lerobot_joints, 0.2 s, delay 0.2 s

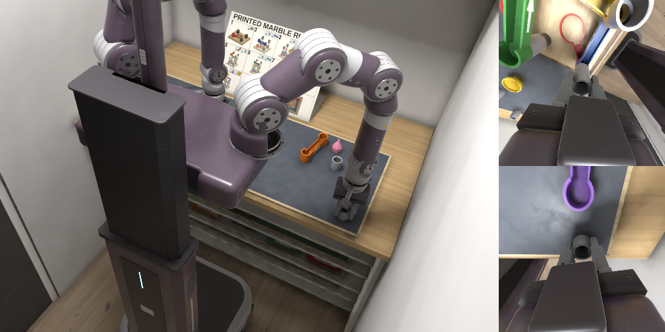R joints 50 48 53 80 -12 0 -49, 254 -419 39, 0 0 -100, 19 -98 -1, 33. L joints -33 18 61 100 -2 2 -38, 275 50 146, 0 0 -100, -95 -30 0, 32. Torso joints 846. Base. Camera -679 -491 1111, 64 27 -72, 45 -89 6
{"right_j1.pos": 49.8, "right_j2.pos": 47.8, "right_j3.pos": 52.7, "right_j4.pos": 79.9, "right_j5.pos": -11.6, "right_j6.pos": -0.1, "right_j7.pos": -49.3, "right_grip.pos": 35, "left_j1.pos": -32.9, "left_j2.pos": 17.7, "left_j3.pos": 60.7, "left_j4.pos": 99.6, "left_j5.pos": -2.0, "left_j6.pos": 1.9, "left_j7.pos": -37.7, "left_grip.pos": 34, "t1.pos": 846.5, "forward.pos": 0.0, "left.pos": 0.0, "turn_left.pos": 0.0}

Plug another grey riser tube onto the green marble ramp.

{"right_j1.pos": 49.6, "right_j2.pos": 47.2, "right_j3.pos": 53.3, "right_j4.pos": 79.9, "right_j5.pos": -11.5, "right_j6.pos": -0.1, "right_j7.pos": -49.2, "right_grip.pos": 24, "left_j1.pos": -32.8, "left_j2.pos": 18.2, "left_j3.pos": 60.9, "left_j4.pos": 99.3, "left_j5.pos": -2.0, "left_j6.pos": 1.6, "left_j7.pos": -37.7, "left_grip.pos": 23, "t1.pos": 846.2, "forward.pos": 0.2, "left.pos": 0.0, "turn_left.pos": 0.0}
